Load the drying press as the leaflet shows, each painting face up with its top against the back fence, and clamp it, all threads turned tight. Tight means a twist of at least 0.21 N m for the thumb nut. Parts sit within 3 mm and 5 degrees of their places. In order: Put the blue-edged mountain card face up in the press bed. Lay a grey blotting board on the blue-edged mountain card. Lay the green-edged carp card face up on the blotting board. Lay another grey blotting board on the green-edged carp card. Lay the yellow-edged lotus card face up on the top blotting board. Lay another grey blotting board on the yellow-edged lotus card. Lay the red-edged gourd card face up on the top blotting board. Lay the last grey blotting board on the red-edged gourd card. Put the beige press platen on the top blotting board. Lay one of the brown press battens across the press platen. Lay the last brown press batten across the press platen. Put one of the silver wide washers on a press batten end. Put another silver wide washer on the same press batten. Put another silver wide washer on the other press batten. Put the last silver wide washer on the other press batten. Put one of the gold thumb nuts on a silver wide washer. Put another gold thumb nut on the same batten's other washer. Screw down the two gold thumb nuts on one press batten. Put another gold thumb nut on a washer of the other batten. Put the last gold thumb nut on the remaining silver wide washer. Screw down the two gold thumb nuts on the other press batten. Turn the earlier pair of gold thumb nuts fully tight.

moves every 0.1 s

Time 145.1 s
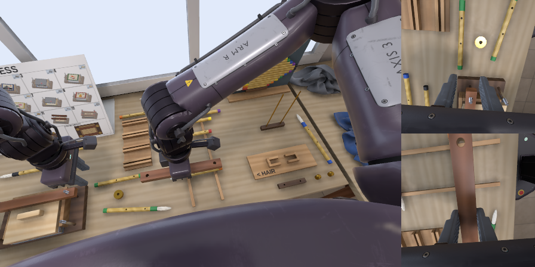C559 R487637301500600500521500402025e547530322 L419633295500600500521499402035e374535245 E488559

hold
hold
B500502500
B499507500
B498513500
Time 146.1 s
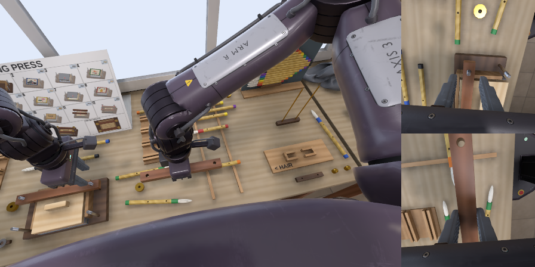C559 R486637301500600500521500402025e549530323 L419633295500600499521499402035e376535245 E488559

B493549501
B493553502
B492555502
B492558502
B491559502
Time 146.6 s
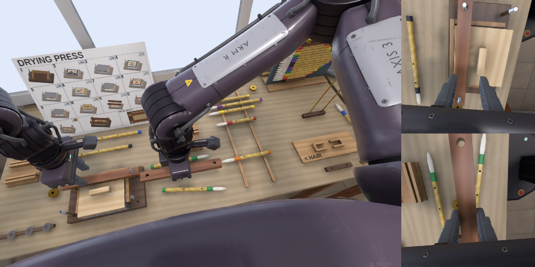C559 R486637301500600500521500402025e550530323 L419633295500600499521499402035e377535246 E488559

B491559502
B492559501
B492558501
B492556502
B493553502
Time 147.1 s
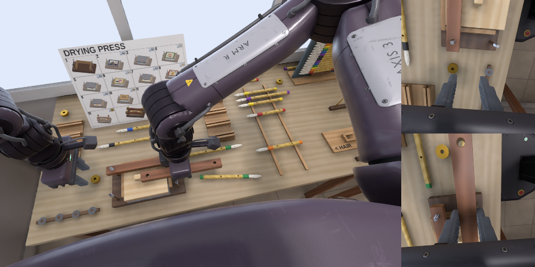C559 R487637301500600500521500402025e550530323 L419633295500600499521499402035e377535246 E488559

B493549501
B493544501
B494540501
B496534501
B496528501
